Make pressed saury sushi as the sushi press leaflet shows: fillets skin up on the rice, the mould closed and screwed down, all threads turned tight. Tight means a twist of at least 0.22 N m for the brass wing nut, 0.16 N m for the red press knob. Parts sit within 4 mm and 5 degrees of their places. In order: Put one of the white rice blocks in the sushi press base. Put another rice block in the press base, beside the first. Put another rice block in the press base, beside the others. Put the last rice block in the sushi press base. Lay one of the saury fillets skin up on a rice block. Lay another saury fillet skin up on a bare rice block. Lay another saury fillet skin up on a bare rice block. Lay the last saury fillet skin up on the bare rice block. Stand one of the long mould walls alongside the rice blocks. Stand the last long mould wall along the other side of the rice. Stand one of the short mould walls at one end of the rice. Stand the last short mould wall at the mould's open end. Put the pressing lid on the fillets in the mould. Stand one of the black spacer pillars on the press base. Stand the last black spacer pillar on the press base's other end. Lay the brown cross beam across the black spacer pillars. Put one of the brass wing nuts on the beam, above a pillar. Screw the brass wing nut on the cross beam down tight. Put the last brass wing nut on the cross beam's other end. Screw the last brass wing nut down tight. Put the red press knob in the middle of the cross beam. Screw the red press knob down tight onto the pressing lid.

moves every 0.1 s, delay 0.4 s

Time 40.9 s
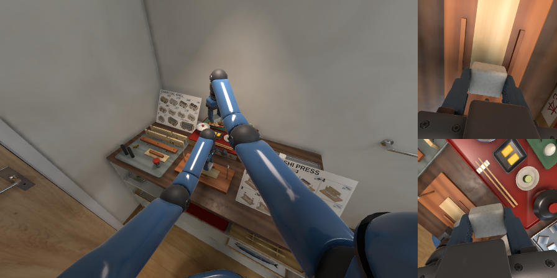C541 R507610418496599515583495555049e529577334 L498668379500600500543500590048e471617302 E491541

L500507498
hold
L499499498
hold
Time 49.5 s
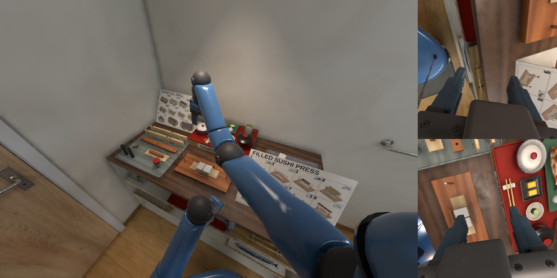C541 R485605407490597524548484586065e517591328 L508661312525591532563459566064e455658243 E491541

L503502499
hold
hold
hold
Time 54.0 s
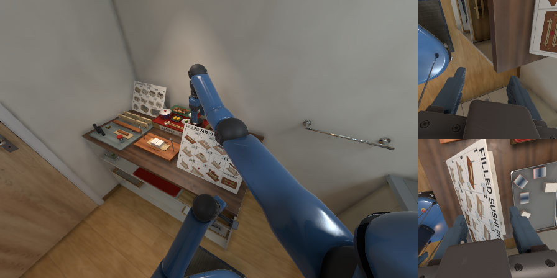C541 R485603409496599509547493588065e516568332 L511663313525592530565461565064e456658246 E491541

B499476518
B499473522
B499470525
B499466528
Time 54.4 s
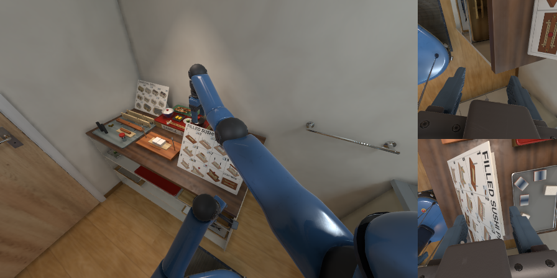C541 R486604409497600509547493588065e517568332 L511663313525592530565461565064e457658246 E491541

B499462531
B498458534
B498455536
B498452538
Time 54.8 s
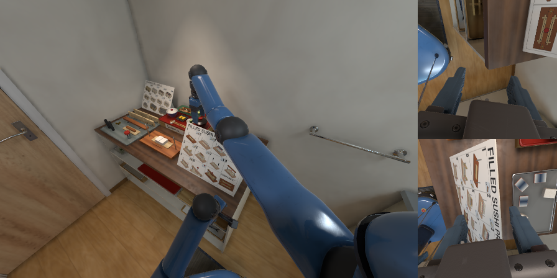C540 R485603411496599510547493588065e516567335 L511663315525592531565461565064e454658249 E491541

B499450542
B499448544
B499445545
B499443546
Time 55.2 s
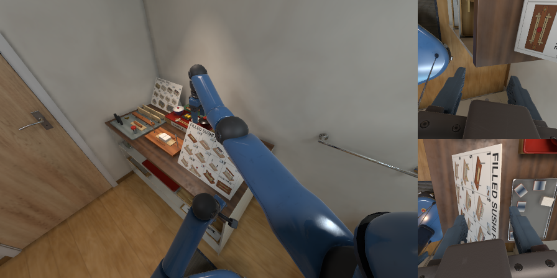C541 R485603410497599509547493588065e516567333 L511663314525592530565461565064e454658248 E491541

B498441547
B498439548
B498437550
B498436551
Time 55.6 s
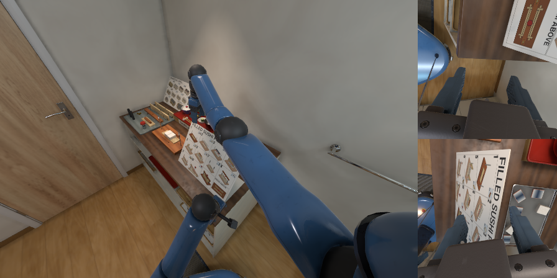C541 R485603410496599509547493588065e514567333 L510663314525592531565461565064e452658247 E491541

B498436552
B499436552
B499436552
B499436552
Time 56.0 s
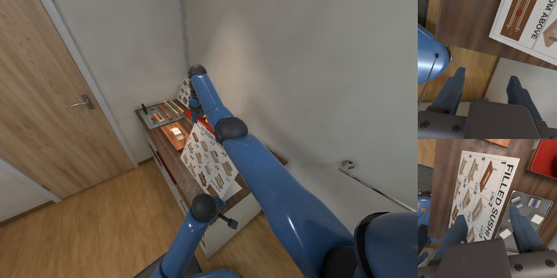C540 R485603410496599510547493588065e514567333 L510663314525592531565461565064e452658248 E491541

B499436552
B499436551
B499437550
B499439549
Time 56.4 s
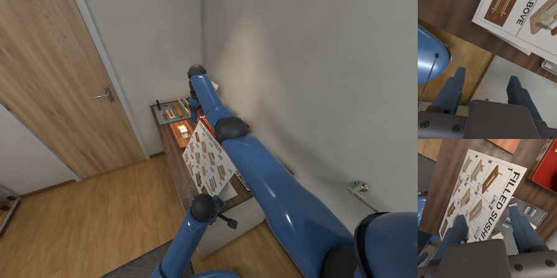C541 R484603410496599510547493588065e514567333 L510663314525592531565461565064e452658248 E491541

B499440549
B498441548
B498443546
B498446544
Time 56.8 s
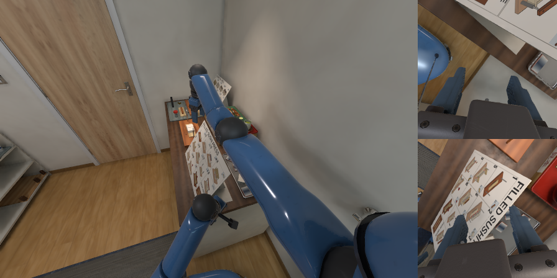C541 R486603410496599510547493588065e515567333 L511663314525592531565461565064e453658247 E491541

B498448543
B498450540
B499453538
B499456535
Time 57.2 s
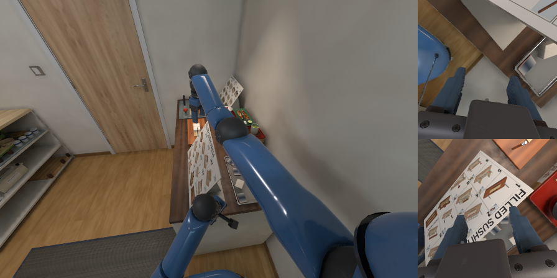C541 R485603410496599509547493588065e515567333 L511663314525592530565461565064e453658247 E491541

B498460533
B498463530
B499467527
B499470524
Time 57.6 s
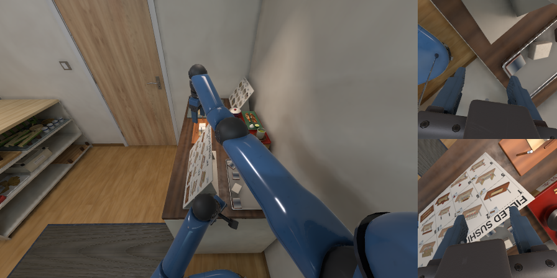C541 R485603410496599509547493588065e515567333 L511663314525592530565461565064e454658247 E491541

B498474521
B498477518
B499482515
B500486512
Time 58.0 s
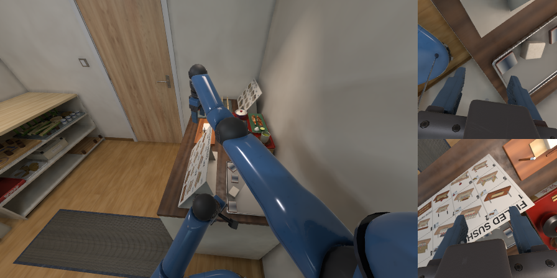C541 R485603410496599509547493588065e516567333 L511663314525592530565461565064e455658247 E491541

B500490508
B499494505
hold
hold
